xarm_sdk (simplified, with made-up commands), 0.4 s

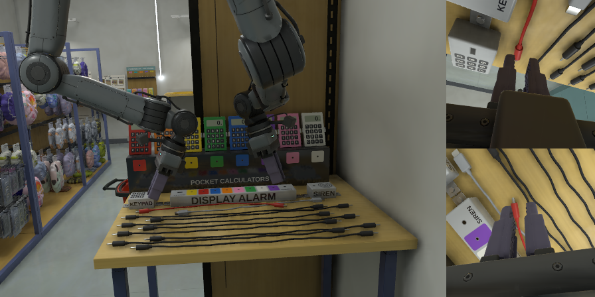R 406 -99 891, 17 -30 -94, -88 -47 0, 16. L 158 123 854, -40 19 -90, -42 -91 0, 16. Base. Camera -306 -734 1185, 62 75 -22, 76 -65 -4
right.set_servo_cartesian([406.4, -98.8, 891.1, -179.7, -20.1, -62.0])
right.set_gripper_position(142)
left.set_servo_cartesian([157.7, 123.0, 854.3, -179.8, 26.2, -24.8])
left.set_gripper_position(142)
base.move(0.0, 0.0, 0.0)

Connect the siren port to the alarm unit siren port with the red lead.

right.set_servo_cartesian([405.5, -98.1, 890.8, -179.7, -20.0, -62.0])
left.set_servo_cartesian([139.5, 133.0, 833.1, -180.0, 27.9, -24.3])
base.move(-0.1, 0.0, 0.0)
